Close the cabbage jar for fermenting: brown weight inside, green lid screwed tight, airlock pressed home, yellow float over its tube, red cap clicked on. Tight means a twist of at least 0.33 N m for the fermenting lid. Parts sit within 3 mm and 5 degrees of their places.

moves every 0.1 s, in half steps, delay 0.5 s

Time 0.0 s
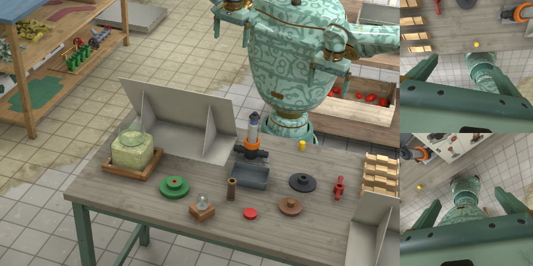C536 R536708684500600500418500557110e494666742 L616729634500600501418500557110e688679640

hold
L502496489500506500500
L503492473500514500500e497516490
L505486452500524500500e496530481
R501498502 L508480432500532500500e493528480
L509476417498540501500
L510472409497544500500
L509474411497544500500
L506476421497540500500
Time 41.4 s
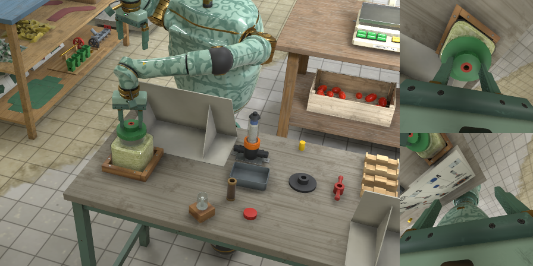C536 R448708675500600500421500562110e410666736 L451759618500600500400500506052e522693620

L500498500500600503500
L500498500500596503500
L500498500500584503500
L500498500500566503500
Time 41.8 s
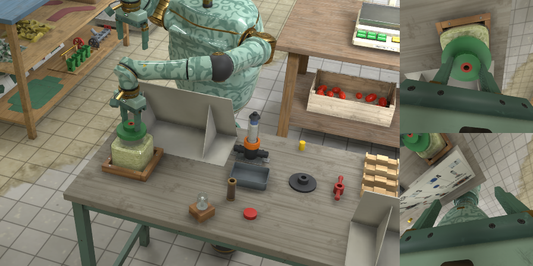C536 R448708675500600500421500562110e410666736 L451759618501600500431500572052e523698619

L501498502500554503500
L501498502501546502500
L501498502501544502500
L501498502501544502500
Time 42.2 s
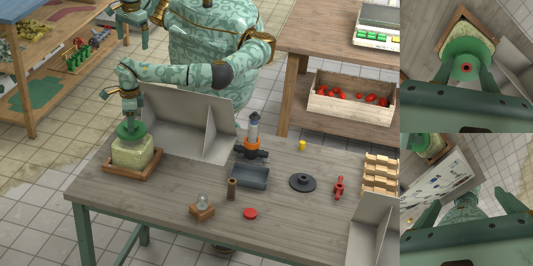C536 R448708675500600500421500562110e410666736 L451759618501600500497500600052e523705617

L501498502500544500500
L501498502500540500500
L501498502500534500500
L501498502500522500500
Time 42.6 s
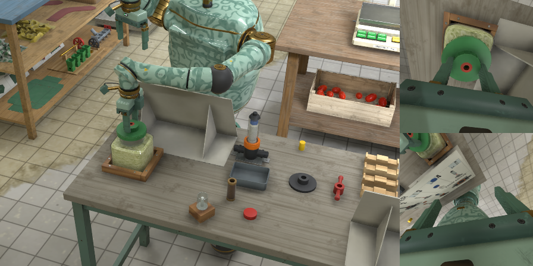C536 R448708675500600500421500562110e410666736 L451759618500600500536500593052e523708617

hold
hold
L501498502500508500516
hold
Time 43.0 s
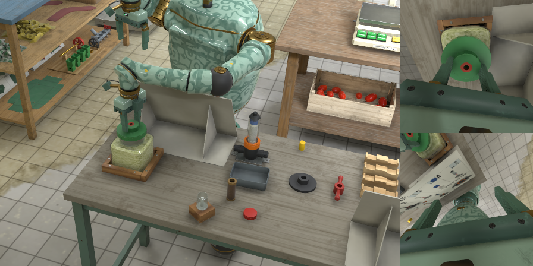C536 R448708675500600500421500562110e410666736 L451759618500600500561500580052e523710617

hold
hold
L500496500
L500480500
L503464498498498501500
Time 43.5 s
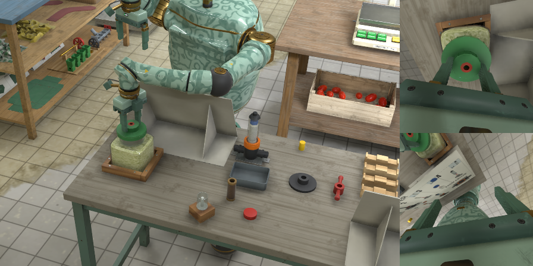C536 R448708675500600500421500562110e410666736 L451759618500600500564500577060e523711617

L516458488498492501500
L532466472500484500500
L551486451502472499500
L566508434502466499500
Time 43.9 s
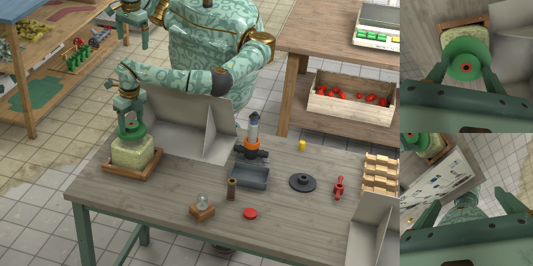C536 R448708675500600500421500562110e410666736 L451759618500600500566500575068e523711617

L574522426500462500500
L577528426500462500500
L576530427500462500500
L574532428500462500500
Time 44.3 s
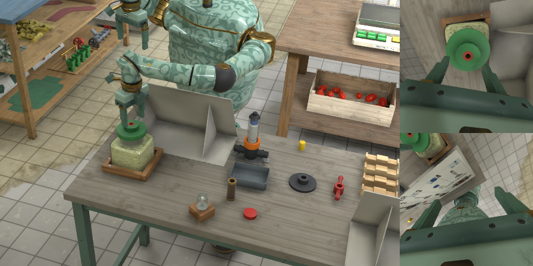C536 R448708675500600500421500562110e410666736 L454752614500600500561501579068e526706615

L574530428500462500500
L576528424500460500500
L574526426500460500500
L574524428500458500500
